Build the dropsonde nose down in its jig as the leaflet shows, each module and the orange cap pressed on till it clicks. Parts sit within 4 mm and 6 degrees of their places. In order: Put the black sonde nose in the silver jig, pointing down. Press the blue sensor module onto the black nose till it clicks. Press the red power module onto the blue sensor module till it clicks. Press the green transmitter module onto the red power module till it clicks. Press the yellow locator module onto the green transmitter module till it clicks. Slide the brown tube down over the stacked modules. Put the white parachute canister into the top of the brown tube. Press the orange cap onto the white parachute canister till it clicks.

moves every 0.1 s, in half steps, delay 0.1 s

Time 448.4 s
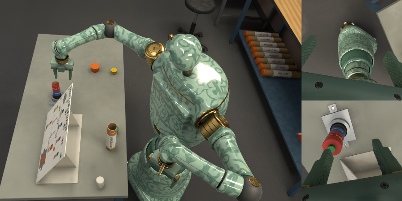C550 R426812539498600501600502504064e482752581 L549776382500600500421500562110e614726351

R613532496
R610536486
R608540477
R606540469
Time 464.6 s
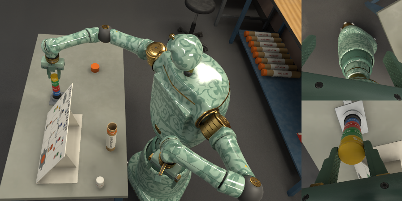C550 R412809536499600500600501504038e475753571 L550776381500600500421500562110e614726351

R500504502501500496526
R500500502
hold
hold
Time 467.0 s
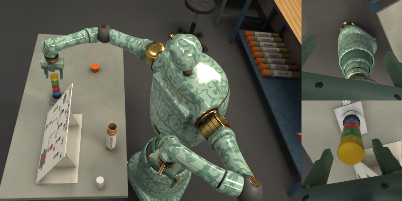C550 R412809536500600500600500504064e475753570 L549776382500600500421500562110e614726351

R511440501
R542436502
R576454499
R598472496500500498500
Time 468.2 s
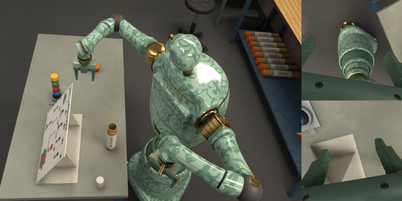C550 R457796524499600500600501504072e489746589 L549776382500600500421500562110e614726351

R584506425e458502457
R580504418e448502441
R575502413
R568504410499500496500
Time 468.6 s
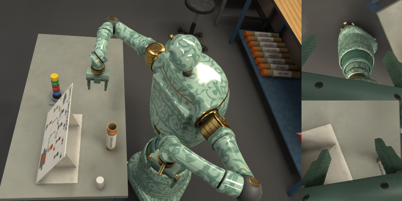C550 R476797507499600500600501504072e478747576 L549775382500600500421500562110e614725351

R561504406
R557502399
R551502398
R545500400
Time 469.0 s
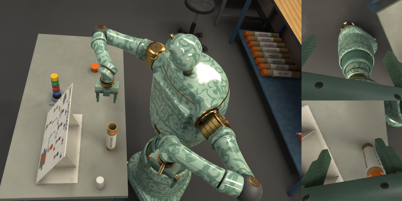C550 R487798490500600501600500504072e469748559 L549776382500600500421500562110e614725351

R540500399
R531500412
R522500432
R513500462
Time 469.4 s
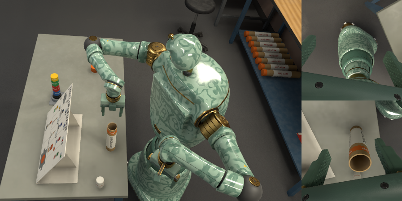C550 R494798470500600501600500504072e464746535 L549776382500600500421500562110e614725351

hold
hold
hold
R499510480
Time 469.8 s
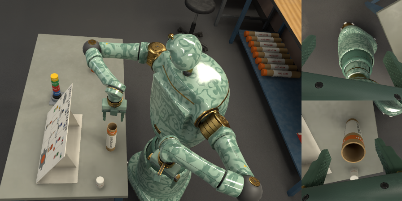C550 R496798465500600500600500504072e464746529 L549776382500600500421500562110e614726351

R498524461
R500542467
R500554485e504552491
R500562498
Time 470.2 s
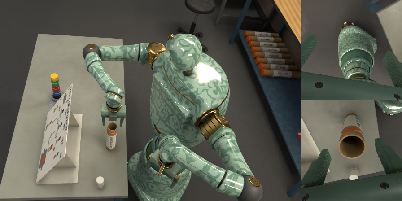C550 R496805459500600500600500504072e464753524 L549776381500600500421500562110e614726351

R500562500
R500554500
R502546500500500500471
R500528500
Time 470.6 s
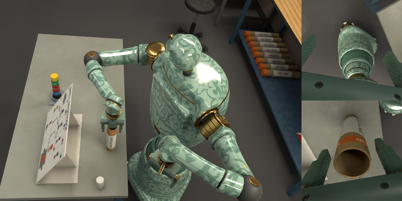C550 R495817459500600500600500504072e466762525 L549776382500600500421500562110e614726351

R500512500
hold
hold
R500502502500500500496
hold
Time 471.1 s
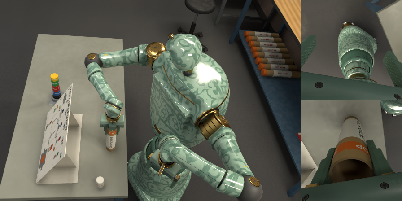C550 R496819459500600500600500504047e466763525 L549776382500600500421500562110e614726351

hold
hold
R502470508
R504438517
R499414535
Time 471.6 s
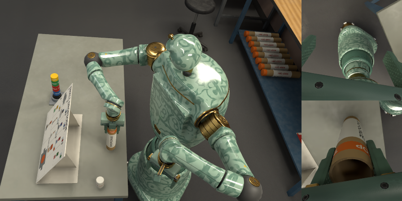C550 R496816460500600500600500504047e466761525 L549776382500600500421500562110e614726351

R491410554
R477414570e497442577
R466420577
R459430581
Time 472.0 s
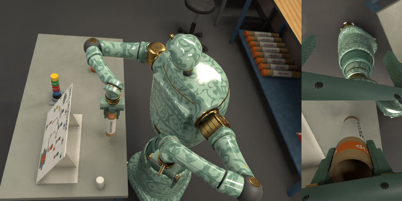C550 R492796473500600500600500504047e464746540 L549776382500600500421500562110e614726351

R453436582
R447440584
R443444585
R439448586
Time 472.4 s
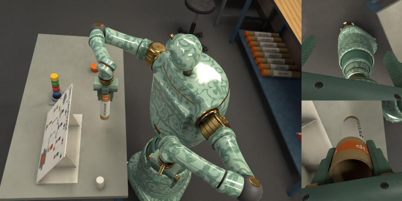C550 R481784490501600500600499504047e470739561 L549776382500600500421500562110e614726351

R437452586
R437454584500500502500
R432456583
R428458582
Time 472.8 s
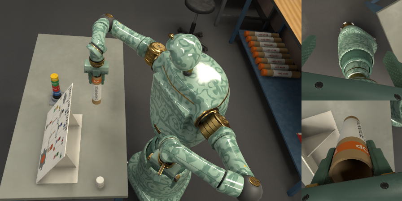C550 R470775505500600499600500504047e477738573 L549776382500600500421500562110e614726351

R428462580
R423464579
R421468580
R416472575
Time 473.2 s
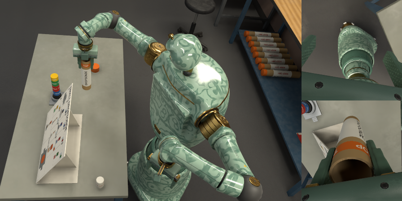C550 R453767524501600499600499504047e484738583 L549776382500600500421500562110e614726351

R412474570
R406480559e491488488 Le502500500
R404486545e481486476
R415496522e473488466
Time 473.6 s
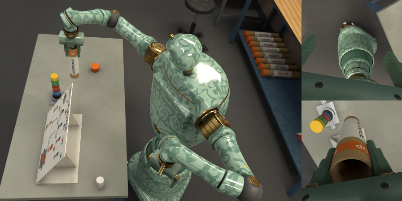C550 R434763536501600499600499504047e483736581 L549776382500600500421500562110e614726351

R432504501
R461506493
R486502495
hold
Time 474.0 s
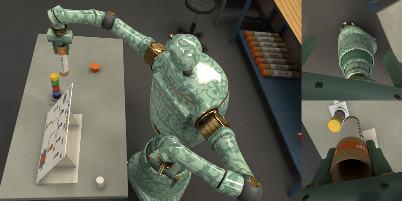C550 R425764536501600500600499504047e479735576 L549776382500600500421500562110e614726351

hold
R479502499
R458504498
R450504496
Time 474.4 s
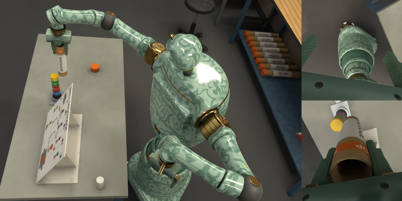C550 R421765536501600500600499504047e477735573 L549776382500600500421500562110e614726351

R451506496
R460512498
R471518499
R484520500
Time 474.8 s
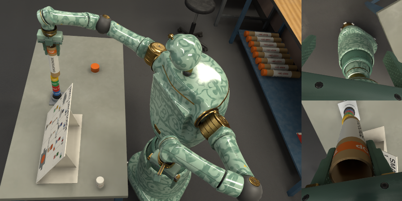C550 R413767535501600500600499504047e473735567 L549776382500600500421500562110e614726351

R494520500
R498520500
R500520502
R500516502
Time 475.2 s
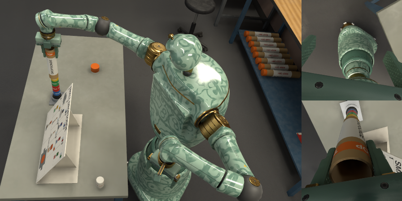C550 R412770535500600500600500504047e472738566 L549776382500600500421500562110e614726351

R499516502500500500500
hold
hold
R499492502
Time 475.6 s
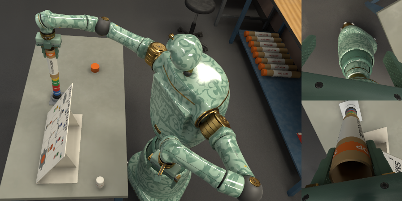C550 R412771535501600501600499504047e472738566 L549776382500600500421500562110e614726351

R500474502
R511462501
R527464499
R539476500
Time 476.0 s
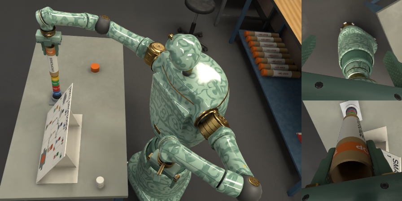C550 R413766535500600500600500504047e473736566 L549776382500600500421500562110e614726351

R546490501
R549498500
R547500498
R531500498
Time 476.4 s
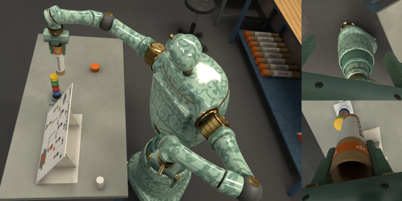C550 R422764535500600501600500504047e477735573 L549776382500600500421500562110e614726351

hold
hold
hold
hold
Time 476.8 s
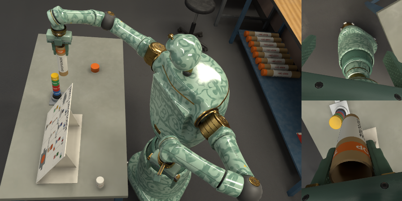C550 R424764535500600500600500504047e478735575 L549776382500600500421500562110e614726351

R502498501
R496500501
R480502501
R461506502498500500500
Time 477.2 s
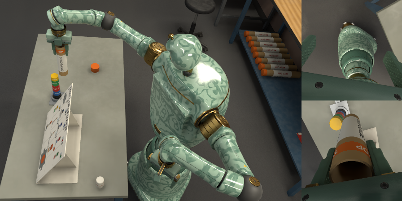C550 R423764535500600500600500504047e477735574 L549776382500600500421500562110e614726351

R451506500496500501500
R453508502496500501500
R463514501
R475520500
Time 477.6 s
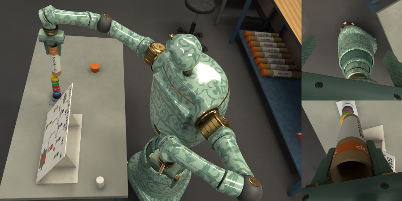C550 R414766535501600498600499504047e474735569 L549776382500600500421500562110e614726351

R488520501
R496520501
R499520502
R500518500
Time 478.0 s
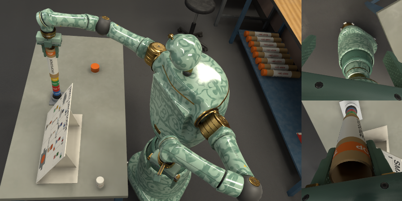C550 R412771535500600498600500504047e473738567 L549776382500600500421500562110e614726351

R502510500
R502504500
hold
hold
R500522500
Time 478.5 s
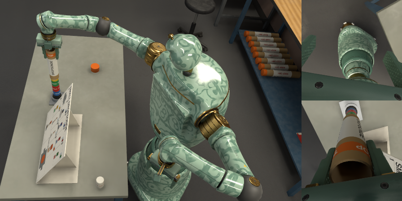C550 R412773535500600498600500504047e473739568 L549776382500600500421500562110e614726351

R500548500
R500568502
R500574502
R500576500
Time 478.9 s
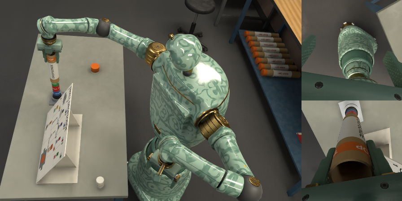C550 R412783535500600498600500504047e474744570 L549776382500600500421500562110e614726351

R502576500
R502576500
R500570502
R500558502
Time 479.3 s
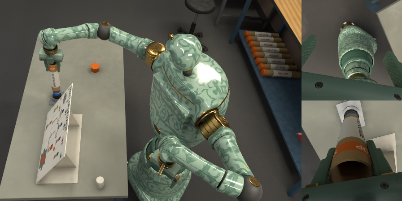C550 R412799535500600498600500504047e475750571 L549776382500600500421500562110e614726351

R500546500
R500536500
R500528500498500500525
hold
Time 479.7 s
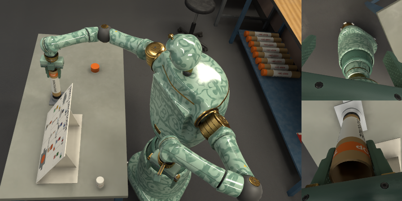C550 R412809535500600498600500504047e475753571 L549776382500600500421500562110e614726351

hold
hold
hold
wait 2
R502466500
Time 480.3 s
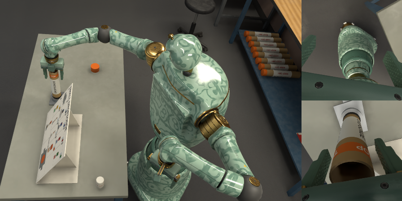C550 R412810535500600497600500504072e475754571 L549776382500600500421500562110e614726351

R502430501500500500488
R507402502
R516394500
R536398487502500500500
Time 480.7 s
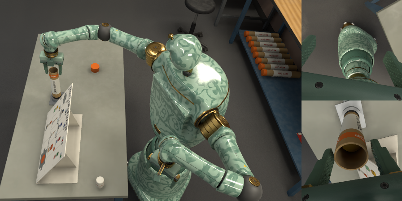C550 R413795535500600497600500504060e475748572 L549776382500600500421500562110e614726351

R556408469
R570430449
R576448433
R577466423
